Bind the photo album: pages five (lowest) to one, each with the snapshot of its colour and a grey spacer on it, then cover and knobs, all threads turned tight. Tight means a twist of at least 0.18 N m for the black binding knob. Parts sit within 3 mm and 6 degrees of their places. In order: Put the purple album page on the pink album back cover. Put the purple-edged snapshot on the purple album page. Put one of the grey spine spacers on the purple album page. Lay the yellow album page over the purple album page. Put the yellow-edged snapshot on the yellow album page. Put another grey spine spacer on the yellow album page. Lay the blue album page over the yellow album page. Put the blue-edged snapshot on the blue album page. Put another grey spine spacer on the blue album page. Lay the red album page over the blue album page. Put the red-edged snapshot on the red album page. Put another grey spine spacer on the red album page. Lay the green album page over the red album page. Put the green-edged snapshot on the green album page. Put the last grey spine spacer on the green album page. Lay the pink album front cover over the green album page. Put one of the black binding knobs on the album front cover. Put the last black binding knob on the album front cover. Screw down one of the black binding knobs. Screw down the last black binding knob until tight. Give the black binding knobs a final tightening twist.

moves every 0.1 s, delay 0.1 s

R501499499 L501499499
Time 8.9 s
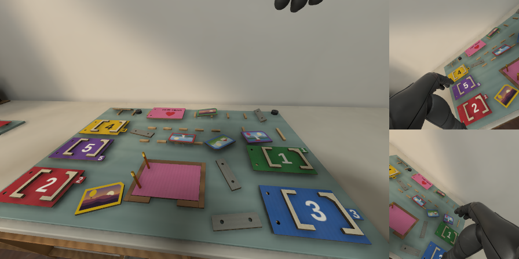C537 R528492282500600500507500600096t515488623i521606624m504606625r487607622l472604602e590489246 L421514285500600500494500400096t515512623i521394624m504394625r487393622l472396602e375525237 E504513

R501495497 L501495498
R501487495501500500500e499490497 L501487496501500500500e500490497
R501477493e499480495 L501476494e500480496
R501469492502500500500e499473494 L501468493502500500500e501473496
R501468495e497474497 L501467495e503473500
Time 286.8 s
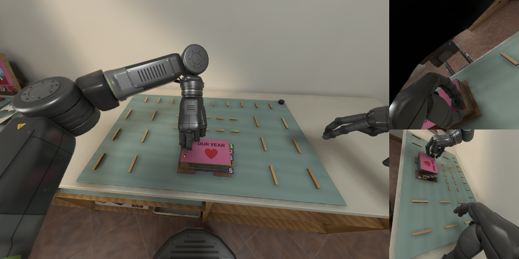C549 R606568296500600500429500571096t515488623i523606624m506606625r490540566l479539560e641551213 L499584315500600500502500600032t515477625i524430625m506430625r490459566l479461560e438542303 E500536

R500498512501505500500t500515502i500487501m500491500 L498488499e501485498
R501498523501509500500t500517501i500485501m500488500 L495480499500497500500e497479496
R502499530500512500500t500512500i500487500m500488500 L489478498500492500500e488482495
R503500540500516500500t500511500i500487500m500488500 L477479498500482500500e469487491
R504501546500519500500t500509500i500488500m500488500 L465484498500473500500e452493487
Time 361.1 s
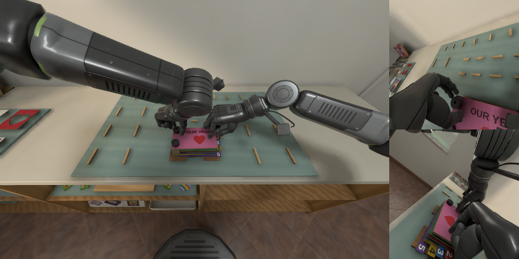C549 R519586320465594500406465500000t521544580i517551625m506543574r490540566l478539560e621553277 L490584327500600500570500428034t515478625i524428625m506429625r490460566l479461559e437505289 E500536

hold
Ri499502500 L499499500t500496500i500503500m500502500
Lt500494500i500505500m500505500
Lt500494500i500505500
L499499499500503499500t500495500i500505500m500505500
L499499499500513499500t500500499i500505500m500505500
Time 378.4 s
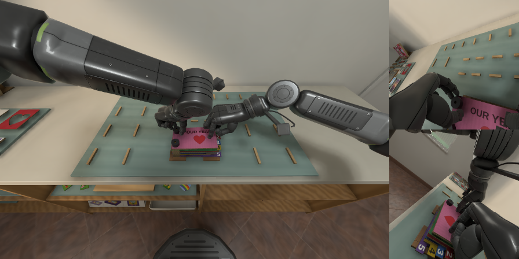C549 R519585320465594500406465500000t521544580i517551625m506543574r490540566l478539560e621553277 L490584326500600500570500428024t516474625i524434626m506434626r490460566l478461559e436507290 E500536

L500499499500502500500t499495500i500506500m500506500
L500499499500513500500t500499499i500502499m500502499
L500499499500527499500t500495499i499503499m500503498e477501495
L499499499499544499500t501491497i499504498m500505497r500500497l501500498
L499499499500555500500t500490498i499505499m500506498e449507487
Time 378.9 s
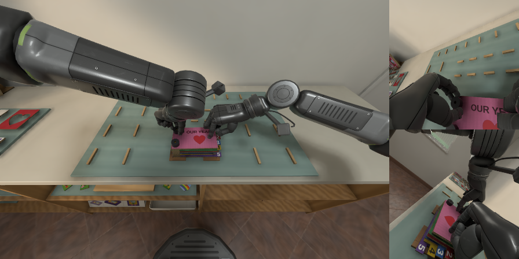C549 R519585320465594500406465500000t521544580i517551625m506543574r490540566l478539560e621553277 L490584326500600500552500415021t516472624i524437626m506436626r490460566l478461559e432507289 E500536

L499499499500562500500r500500497l501499497
L499499499500562500500i499505499r500500497e443520483
L499499499500558499500t500490497l500500498e453521484
L499499499500551499500t500489497i499506498m500506497r500500497l500500498e464515485
L499499500500546499500l500500498
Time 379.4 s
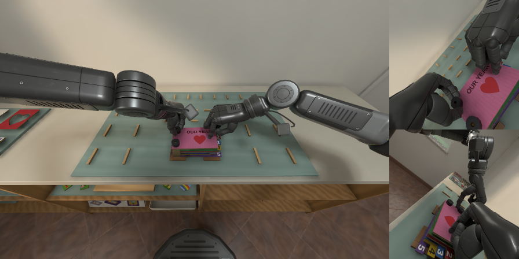C549 R519586320465594500406465500000t521544580i517550625m506543574r490540566l478539560e621553277 L490584326500600499459499409019t516471624i524437626m506437626r491460561l479460555e408514283 E500536

L500499500500543500500r499500497l500499498
L500499500500542500500e483536505
L500499500500542499500t499489497m500505498r500499498l500499498e488548511
L499499500500544499500
L499499500500547500500
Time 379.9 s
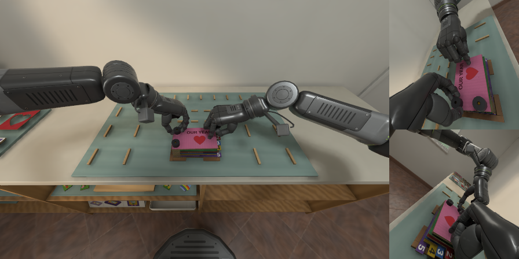C549 R519586320465594500406465500000t521544580i517550625m506543574r490540566l478539560e621553277 L490585327500600499410500457019t516471624i524437625m506437625r490459557l478459552e398527283 E500536

L500499500500551500500r499499499l500499499
L500499500500557500500
L500499500500561500500e539518528
L500499500500565500500t498490497r500498499
L501499499500565500500e556505528
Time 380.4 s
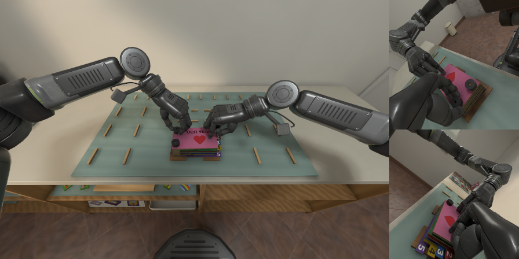C549 R519586320465594500406465500000t521544580i517550625m506543574r490540566l478539560e621553277 L490584327500600500410500544019t517471624i524437626m506436625r490458556l478458551e407542292 E500536

Ri499503501 L501499499500565500500
L501499499500561501500e556497518
Ri500502500 L501499499500551501500e547492512
Ri500500499 L500498499500536502500t499494499i499503499m500503499e533486506
Ri500499499 L500498499501518501500t500499500i500501500m500501500
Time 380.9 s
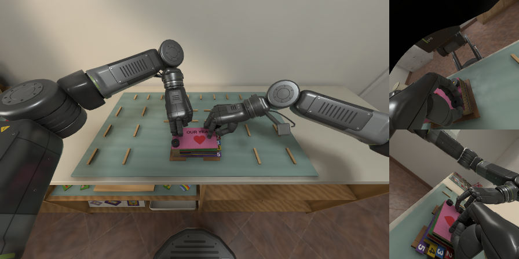C549 R519585320465594500406465500000t521544580i516553625m506543574r490540566l478539560e621553277 L490584327501600500488501599019t517471624i524437625m506437625r490457556l478458551e433541302 E500536

L500498499501501501500t500501500i500499500m500499500
Ri500497500 L500499499500483501500t500501500i500498500m500498500
L499499500500466501500t499502500i500498500m500497500e475499494
Ri501496499 L499499500500451501500t499502500i500497500m500497500
Ri500498499 L498499499500441500500t500503500i500497500m500497500e448497482
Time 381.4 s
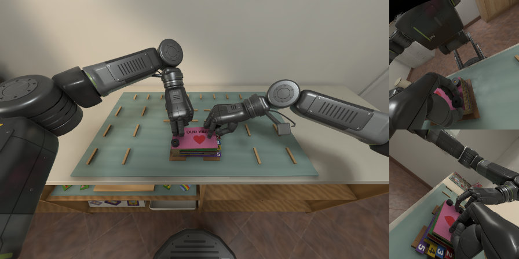C549 R519585320465594500406465500000t521544580i516552626m506543574r490540566l478539560e621552277 L490584327500600500465500594025t517474624i524434626m506434626r490457556l478458551e430540301 E500536

Ri500497499 L498499498500437500500t500502500i500497500m500497500r500501501l500500501
L498499499500436500500t499501500r500502504l501502503e447488472
Ri501497499 L500499499501435500500
Ri501497499 L500498499501439499500i499499500r500501503l500501502
Ri501496499 L500498499501446499500r500500502l500500502e474475475
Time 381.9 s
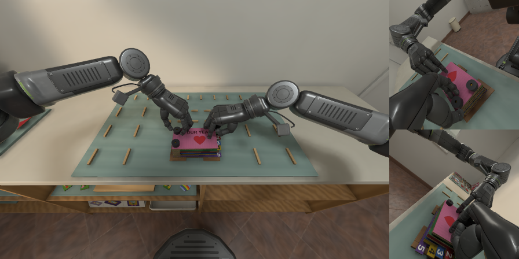C549 R519586320465594500406465500000t521544580i517551625m506543574r490540566l478539560e621553277 L490585327499600500402499517030t516476624i524431626m506430625r490459559l478460554e406537291 E500536

Ri500495498e500503501 L500498499500451499500r500500502e487464478
L500499499500455499500r500500502l500500502
Ri501495498 L500498499500457499500r500500502e506456484
Ri500496499 L500500499500459500500r500500502l500500502
L501499499500459500500r500500502e515474497
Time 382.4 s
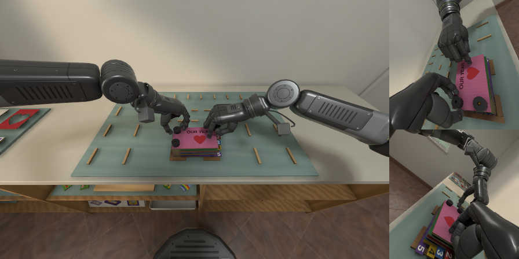C549 R519586320465594500406465500000t521544580i517550625m506543574r490540566l478539560e621553277 L490584327500600500422500438031t516476624i524430626m506430625r490459563l478460557e402516280 E500536

Ri501496499 L501500499500458500500r500500502e511499508
Ri501492497 L500499500500456500500r500500502l501500501e509514516
L500498500500452500500
Ri501491497 L501499499500445500500r500501501
L501498500500438500500r500501501l500501501
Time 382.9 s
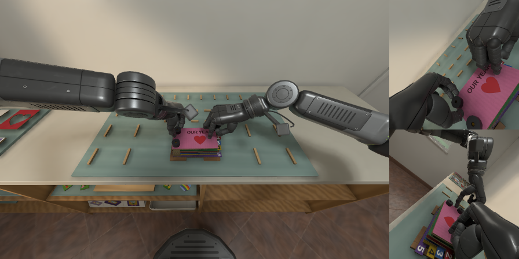C549 R519586320465594500406465500000t521544580i517549625m506543574r490540566l478539560e621553277 L490584327500600499486499401031t516476624i523430626m506430625r490459565l479460558e411515286 E500536

Ri501492497 L501499500500435501500e559484519
L500499500500440501500
L501499499500451501500e549489509
Ri502491497 L500499499500467501500
L500499499500484501500
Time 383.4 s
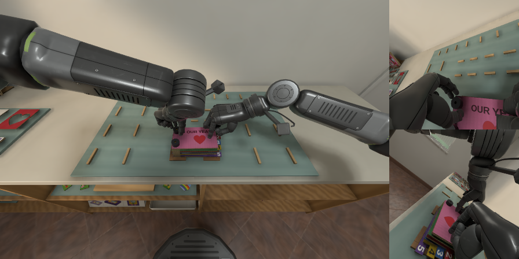C549 R519585320465594500406465500000t521544580i517548625m506543574r490540566l478539560e621553277 L490584327500600500567500426031t516476624i523430626m506430625r490460566l478461559e434509291 E500536

Ri502491497 L499500499500495500500
L499499499
hold
Ri500495498
Lt499497500i500504500m500503500
Lt499495500i500506500m500505500
